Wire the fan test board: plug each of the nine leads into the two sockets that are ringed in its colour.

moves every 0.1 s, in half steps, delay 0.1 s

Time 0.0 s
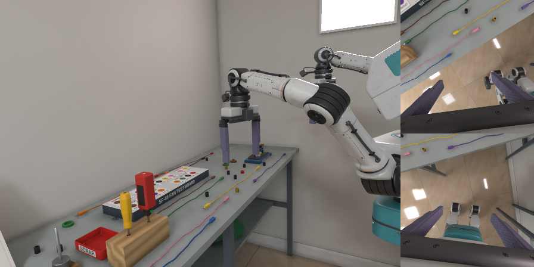C510 R626545535500600500581500559128e696503523 L532564475500600500581500559128e577517419

hold
R500496500 L500496500
R500488500e500488500 L500488500e500488500
R500476500e500474500 L500476500e500474500
R500466500e502462499 L500466500e499464498
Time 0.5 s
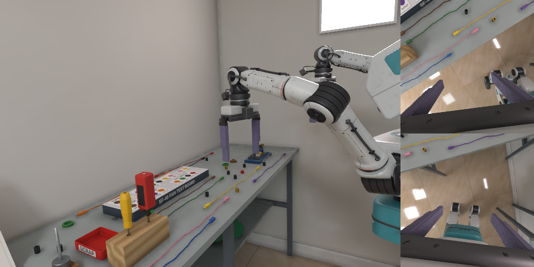C510 R626542535500600500581500559128e696501523 L532560475500600500581500559128e577514419

R500456500e500460500 L500458500e500458500
R500448500e496460500 L500448500e502456503
R500450500e496462500 L500450500e502458503
R500460500e500460500 L500460500e500460500
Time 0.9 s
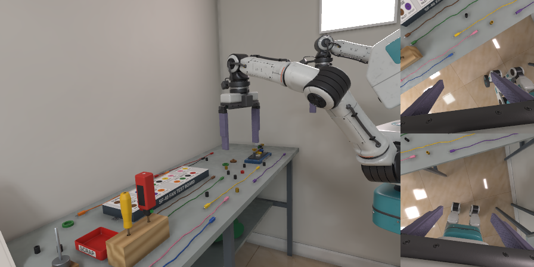C510 R626532535500600500581500559128e695494523 L532551475500600500581500559128e578507419

R500460500e500460500 L500460500e500460500
R500462500e500460500 L500462500e500460500
R500462500e500460500 L500462500e500460500
R500460500e500460500 L500460500e500460500
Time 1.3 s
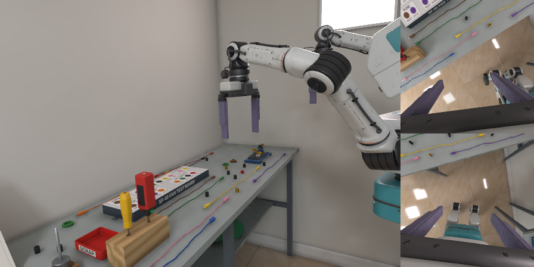C510 R626524535500600500581500559128e695485523 L532542475500600500581500559128e578498420

R500462500e500460500 L500460500e499460498
R500462500e500460500 L500462500e499460498
R500458500e500460500 L500460500e500460500
R500460500e500460500 L500460500e500460500
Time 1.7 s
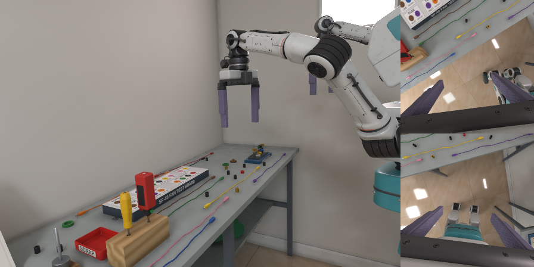C510 R626515535500600500581500559128e695476523 L532533475500600500581500559128e578489419

R500462500e500460500 L500460500e500460500
R500460500e500460500 L500462500e500460500
R500460500e500460500 L500462500e500460500
R500464500e503460501 L500464500e499462498
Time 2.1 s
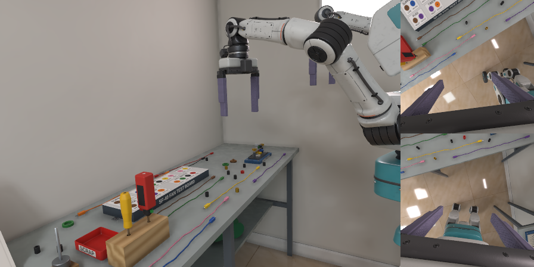C510 R626505535500600500581500559128e695465523 L532523475500600500581500559128e578477419

R500472500e505458501 L500472500e497464495
R500482500e505470501 L500482500e497474495
hold
hold
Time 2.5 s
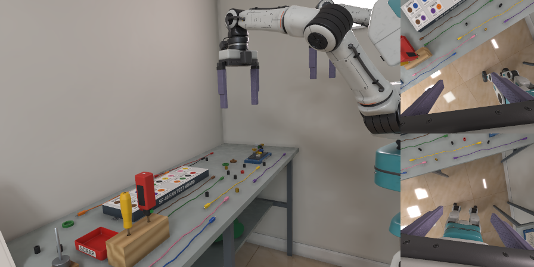C510 R626500535500600500581500559128e696459523 L532519475500600500581500559128e577472419

hold
L500498500
hold
R493500500499502503500 L495500496501504502500
R472500496496510512500 L483504480502512503500
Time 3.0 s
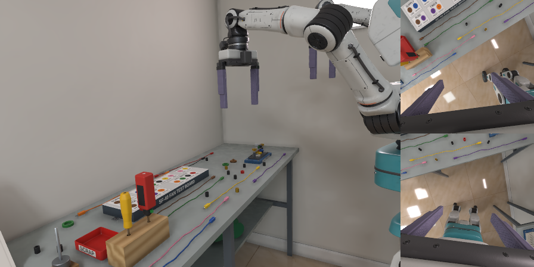C510 R626500535500600500581500559128e696459523 L532519475500600500581500559128e577472419

R448498491491520524500e505504527 L468510458504524507500
R421494489484530535500e511508545 L453520437507542512500
R404488488477538544500e513510553 L445530428507554515500
R398480486473544544500e513512548 L443540429506560517500
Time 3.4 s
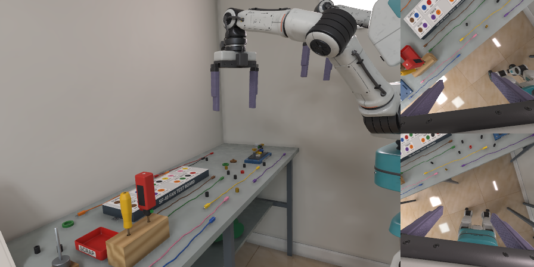C510 R615500534483598494587518546128e697460528 L526522467495600504591503542128e575478409

R401468490468546545500 L448548440504564519500
R407458493463544543500 L455552457500566519500
R415450498459544541460 L461552470498566520460
R421448505457544537460 L466550486498564520460e486572469
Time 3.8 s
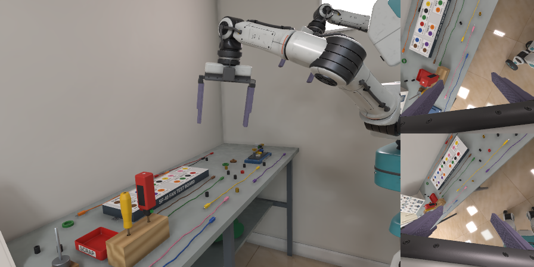C510 R591492531445582483583556501128e700462537 L513533453484598514598518489128e570500392

R430444512453542535460 L470550497495564519460
R438442516450540533500 L475548508494564522500
R445440526449540531460e513500506 L479544520494564522500
R453440530447540529460 L482540532496564524460
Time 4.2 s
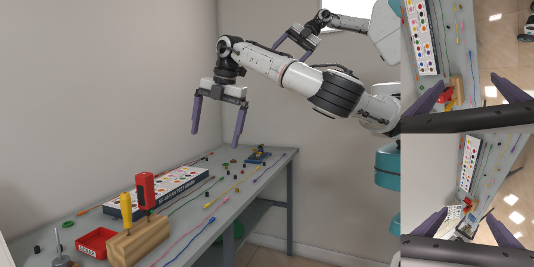C510 R578482533423561479563566460092e701463540 L507543453478595520581529449114e568511389

R461440533446538527460 L486534539496564524460
R468444540445534526477 L488528547495562526460
R473448549443534525500 L490524553494560529477
R478454553443532525500 L494518560492560530500
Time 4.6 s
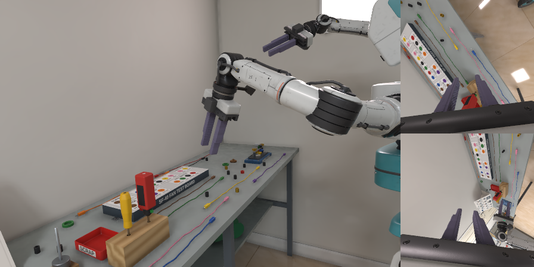C510 R568467542407532485530547417030e704463541 L504552463471591530534539414030e567518388

R483456554442530523500 L497510565492560530500
R489462560441530522500 L500504570493560532500
R495468566439530523500 L502498573494558534500
R501476567439528523500 L506492576494556536500
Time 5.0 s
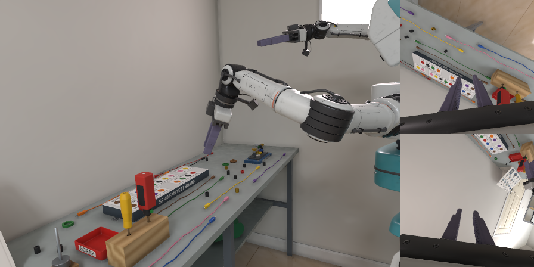C510 R565459553401514496506512401030e704463543 L503554475467586538489536407030e564522391

R505484571438526521500 L510488578493556539500
R508492572438524521500 L513482581493554539500
R512500574438524521500 L516478577492550537500
R515508575438524521500 L516476565493542535500
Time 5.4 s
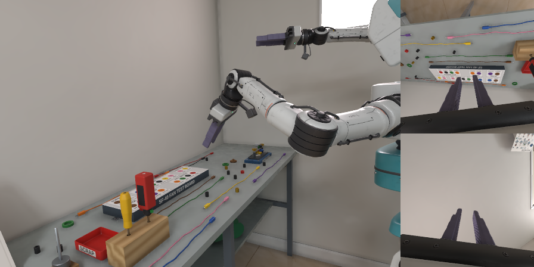C510 R566455569401499513488464408030e706464544 L505551493461578549443521421030e559532398

R516514574438524521500 L516478554494534529500
R522522571438522521500 L514484538496524521500
R523530570438522521500e505512520 L508490525499516514500
R525538569438522521500e504514523 L503494512
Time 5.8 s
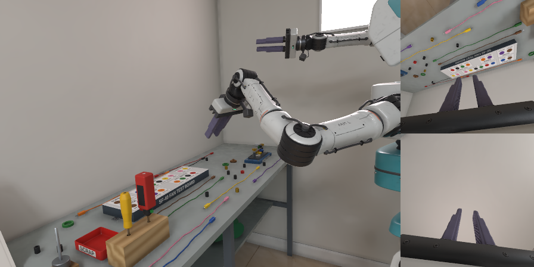C510 R570458585405495532483423439030e707465547 L508547505459572556421502439030e556538406

R526546563437522519500e506522534
R527550561436522522500
R530558559436524522500
R532564553438524521500
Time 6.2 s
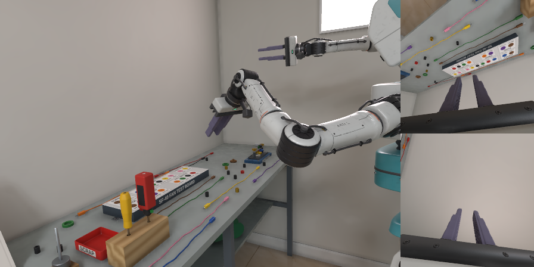C510 R576470602414502551493401492030e709472556 L509546506458571557419500441030e556538407

R532568546438522521500
R533576543438524521500e505520525
R535580539438526521500e506518522
R534582529438526521500e506522522
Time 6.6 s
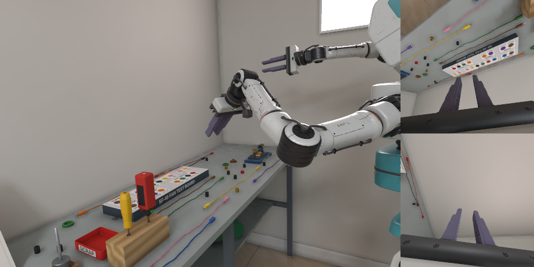C510 R583484611422514561510406534030e710475561 L509546506458571557419500441030e556538407

R535584523438526521500e509524523
R535586519440526520500e511524522
R536588513440528520500e511524522
R536588506440530520500e510524520
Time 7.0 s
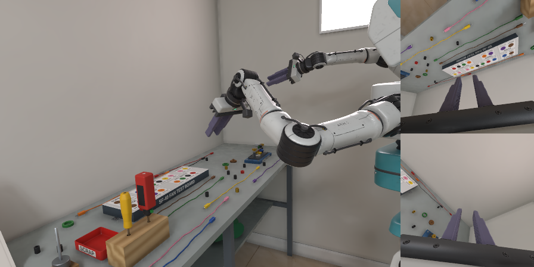C510 R592505617432535564536440571030e713482568 L509546506458571557419500441030e556538407

R537586499440530520500e514524520
R535586493440530520500e514524520
R536584490440532520500e516524519
R537582485441532519500e517526518
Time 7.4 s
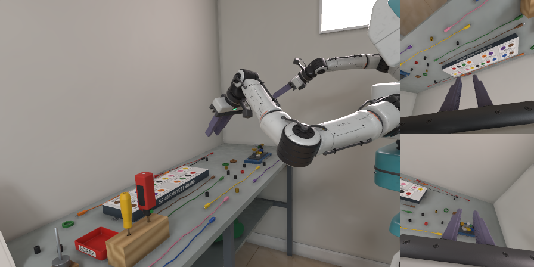C510 R600524616440554558561484578030e716487572 L509546506458571557419500441030e556538407

R537578480440534517500e519528519
R535574477440534517500e519526516
R536568474442536516500
R536566471441536514500
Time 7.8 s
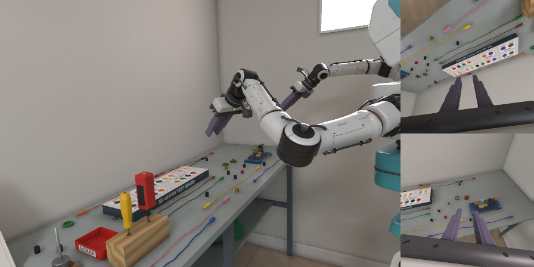C510 R607539612444568547577521561030e719492575 L509546506458571557419500441030e556538407

R535560470442538516500
R536554471444538515500
R536548471444538512500
R535544472444540512500e533522508
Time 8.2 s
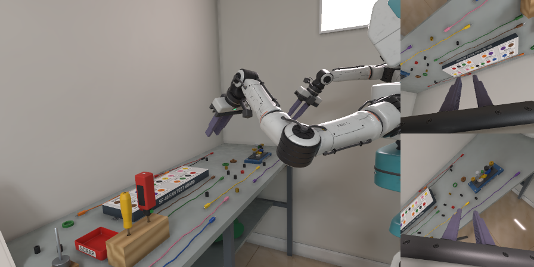C510 R615553606447579530585549520030e726499578 L509546506458571557419500441030e556538407

R535538472444542512500e536522506
R535532477444542512500e540524504
R537528480446544511500
R537524485446544511500
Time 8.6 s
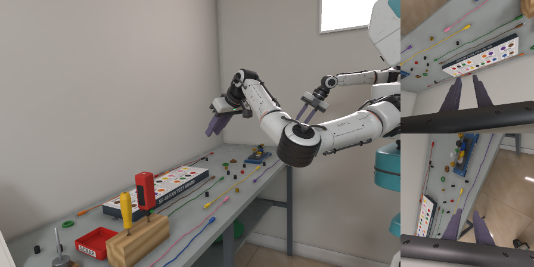C510 R624562600445583510576555464030e736505580 L509546506458571557419500441030e556538407

R538518489447544513500
R538514494449546512500
R540510497450546509500
R541506503450546509500
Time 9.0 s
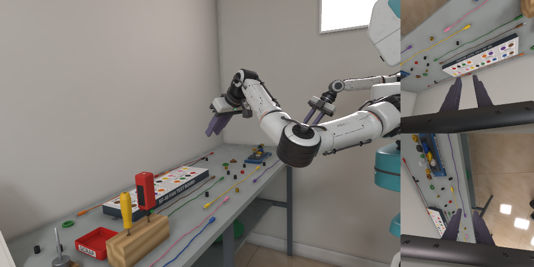C510 R631566598440580499554540426030e745510579 L509546506458571557419500441030e556538407

R542502508452546510500
R538498510461542509500e546512484
R532498511469534507500e537506485
R521498508477524504500
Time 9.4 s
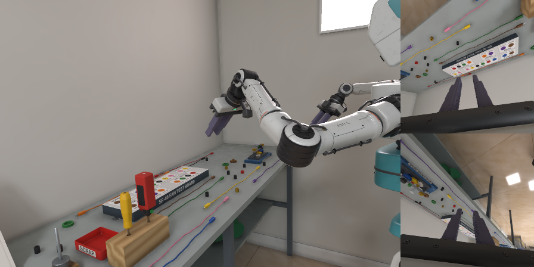C510 R640566599432573494522512403030e756515576 L509546506458571557419500441030e556538407

R516500507483516503500
hold
hold
hold
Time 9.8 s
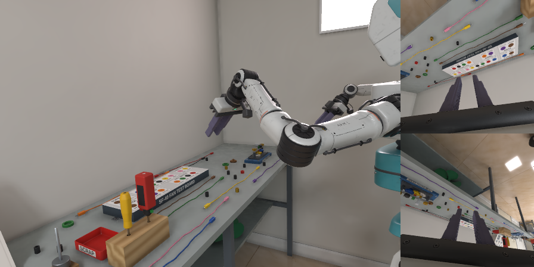C510 R644566600430571493509500400030e760516575 L509546506458571557419500441030e556538407

hold
B500500504
B500500513
B500500525
R497500499 L499500498 B500500536
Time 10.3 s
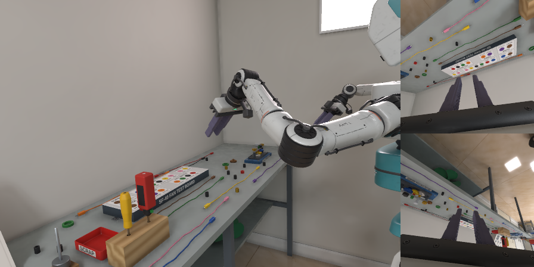C510 R640566599430571491512500401030e756516578 L508546502457571556421500439030e558538402

L500500496 B500500547
R497500499 B500500556
B500500563
B500500569
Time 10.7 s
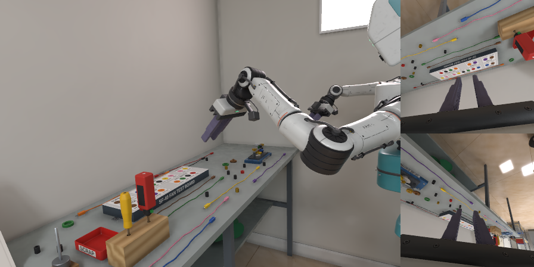C510 R619566591432571481527500404030e735516588 L504546474449571549431500427030e570538381

L499500498 B500500573
B500500575
B500500575
B500500574
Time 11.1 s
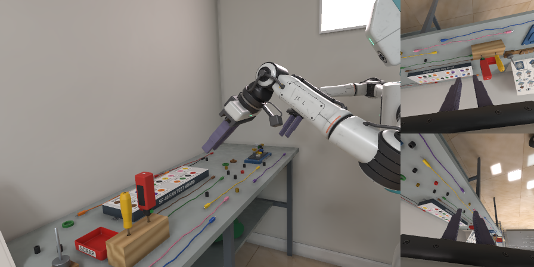C510 R595566576437571468546500411030e712516595 L505546437440570538447500415030e586538363

B500500571
B500500565
B500500558
B500500549
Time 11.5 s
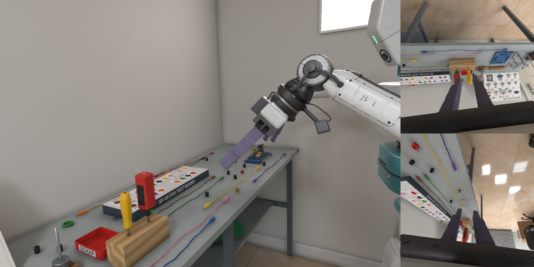C510 R570566551447571454566500425030e676516598 L516546395433570522469500405030e615538341

L499500503 B500500540
B500500529
R501500502 B500500518
R502500503 L499500503 B501500507
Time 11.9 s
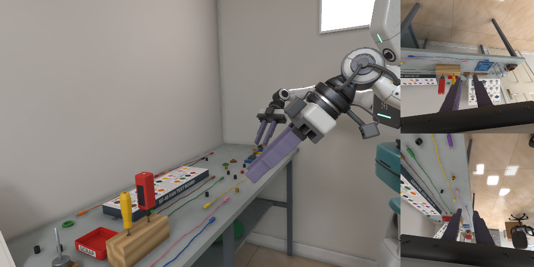C510 R561566538452571448574500432030e663516597 L524546377431570515480500402030e627538335

B506500500
B516500499
B527500500
B537500500
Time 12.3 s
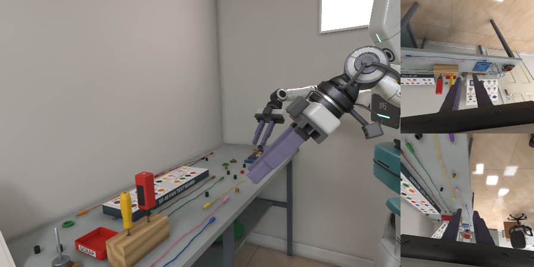C510 R558566538452571448574500433030e661516598 L522545377430570514480500402030e623538336

B545500500
L498502501 B552500500
B558500500
B562500499
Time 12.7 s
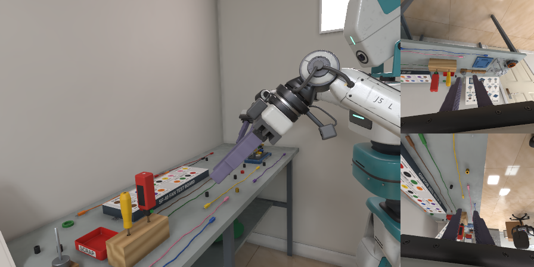C510 R539566542452571448574500433030e642516602 L503546381430570514480500402030e604538340

B565500499
R500500500 B565500500
B564500500
B561500500
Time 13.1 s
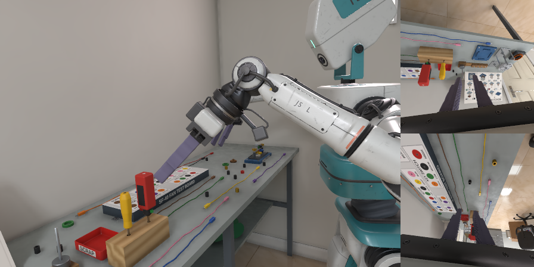C510 R511566548452571448574500433030e614516607 L474546387431571514480500402030e576538345

B557500500
B551500500
B543500499
B534500499
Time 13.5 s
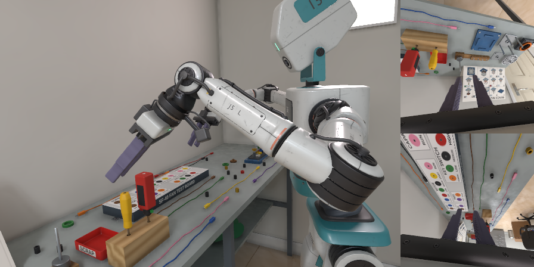C510 R483566554453571448574500433030e584516614 L446546393431571514480500402030e546538352

B524500500
B514500500
hold
B500500493
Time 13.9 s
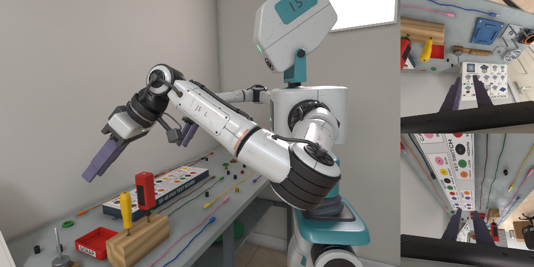C510 R474566556453571448574500433030e577516615 L437546395431571514480500402030e539538353

B499500483
B500500472
R499502503 L498500504 B501500462
R502500503 B501500453
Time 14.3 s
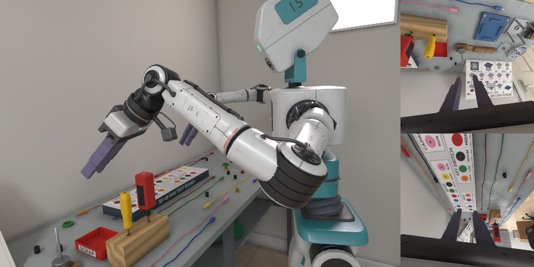C510 R478566562450571450570500429030e584516616 L434546403431571518475500403030e534538356

L499500503500502500500 B500500444
R501498502500502500500 B500500437
B500500432
B500500428
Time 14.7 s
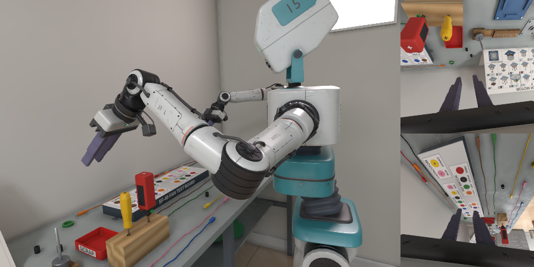C510 R497566584441571461554500416030e615516615 L422546437437571531456500410030e507538374

B500500424
R502500499 L501498502 B500500423
B500500423
L500500500 B500500424
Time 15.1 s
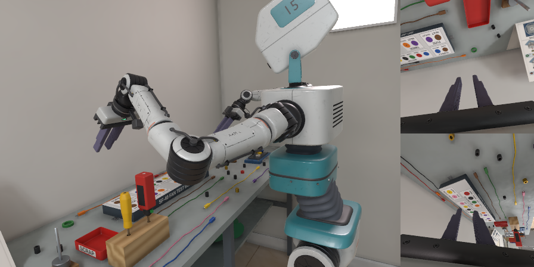C510 R520566602434571474536500407030e639516610 L417546473444571543438500421030e490539391

B500500427
B500500432
B500500438
B500500445
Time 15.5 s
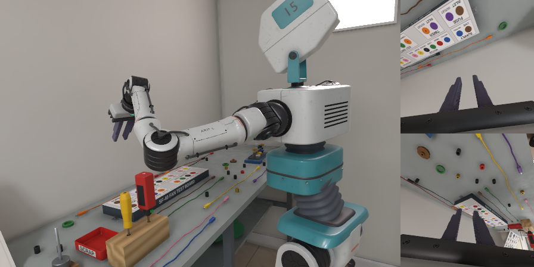C510 R550566616430571490514500401030e668516597 L420546514455571555422500437030e473539418

L499500498 B500500453
R497502499 B500500461
B500500471
L499500498 B500500482
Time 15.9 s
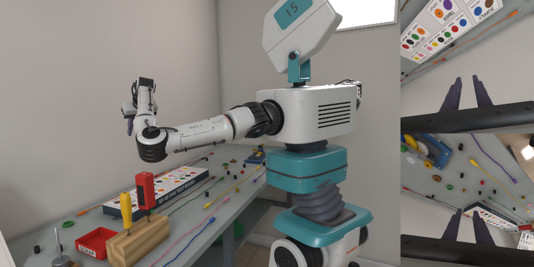C510 R571566621429571501499500400030e684516585 L427546540464571561414500449030e465538437

R497500499500498500500 L498500497500498500500
hold
L499500498
hold
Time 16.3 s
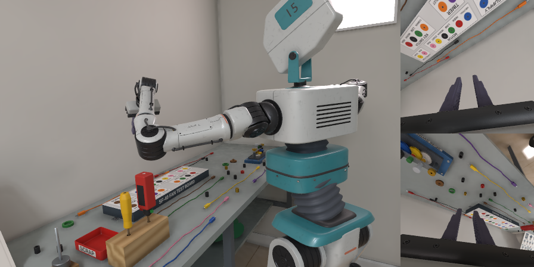C510 R575566622429571502497500400030e687516582 L429546545466571562413500451030e464538441

hold
hold
hold
L500478500
L495462496497496499500
